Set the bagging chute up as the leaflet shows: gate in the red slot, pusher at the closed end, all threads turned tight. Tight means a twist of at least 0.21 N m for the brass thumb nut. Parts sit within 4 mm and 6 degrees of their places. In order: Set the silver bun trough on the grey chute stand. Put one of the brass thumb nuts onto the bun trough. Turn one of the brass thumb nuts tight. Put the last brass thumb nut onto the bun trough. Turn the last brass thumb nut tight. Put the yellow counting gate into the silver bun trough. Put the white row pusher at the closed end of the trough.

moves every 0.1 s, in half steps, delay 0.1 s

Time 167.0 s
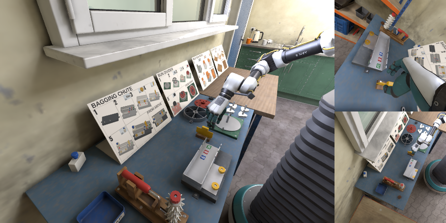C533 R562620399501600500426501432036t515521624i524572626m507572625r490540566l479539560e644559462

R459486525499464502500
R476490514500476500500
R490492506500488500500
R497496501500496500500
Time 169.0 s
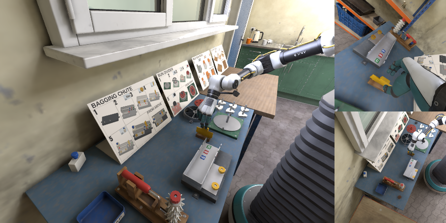C533 R555627404500600500444500417036t515521624i524572626m507572625r490540566l479539560e638561457

R501514498
R501508498
R501502498
hold
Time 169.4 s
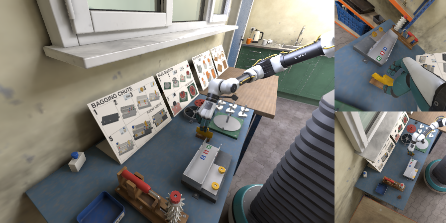C533 R555631405500600500444500417036t515521624i524572626m507572625r490540566l479539560e639565454

hold
Rt500506500i500493500m500494500
Rt500512500i500487500m500488500
Rt500512500i500487500m500487500
Rt500509500m500494500
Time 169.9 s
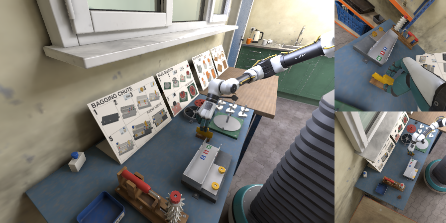C533 R555631404500600500444500417024t515527624i524566626m507566626r490540566l479539560e639565454

Rt500504500m500496500
Rt500502499i500497499m500498499
Rt501506498i499495498m499496498r500500498l500500498
Rt501510496i499493497m499494497r500500497
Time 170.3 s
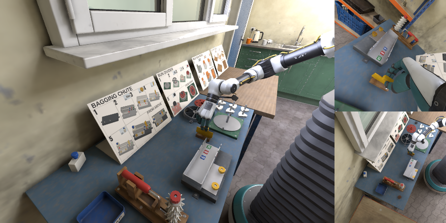C533 R555631404500600500444500417012t515533625i524559626m507559626r490540566l479539560e639565454

R501494498t501511496r500500497l501500497
R501478498t501512496i499494498m500494498r500500497
R502458497r500500497l501501498
R502440492r500500497l500500498
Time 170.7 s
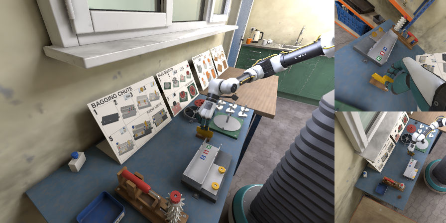C533 R555630405500600500444500417010t515533624i524558625m506558625r490540562l479539557e639564455

R501432482
R499438456r500501497l500500498
R496452429
R493468409500500500500r500501498l500501498
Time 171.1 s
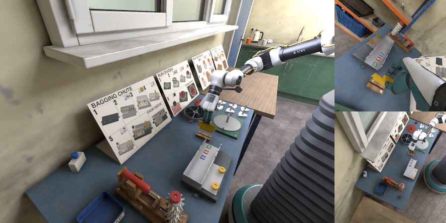C533 R555617400500600500444500417010t515533624i524558625m506558625r490540559l479539554e636556459

R492480399
R495490403r499501498l500501498
R495494410
R496498434
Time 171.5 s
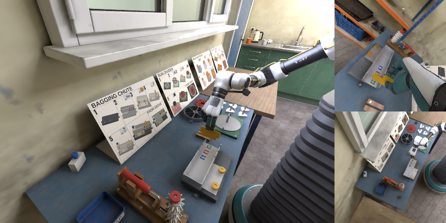C533 R553613381500600500444500417010t515533624i524558625m506558625r490541557l478541552e635575439

R498502455
R499502477
R502500488
R503498495
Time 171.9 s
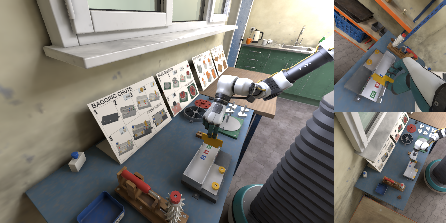C533 R552614370500600500444500417010t515533624i524558625m506558625r490542556l478541551e634583425

hold
R501496498
hold
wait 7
R503510499
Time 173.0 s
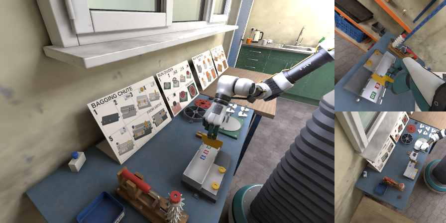C533 R552614370500600500444500417010t515533624i524558625m506558625r490542556l478541551e634583424

R503522499502502501500
R503526499
R501524498499502502500
R501520498
